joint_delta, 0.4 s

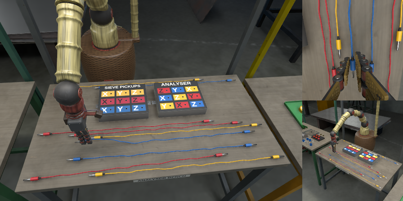R joints 5 31 27 71 0 51 84, 714 -59 69, 1 0 -100, 100 1 1, 13. Torso joints 187. Base. Camera 1169 145 809, -66 10 -75, 11 99 3

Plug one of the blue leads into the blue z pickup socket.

R526465492519714573355487 B500500500
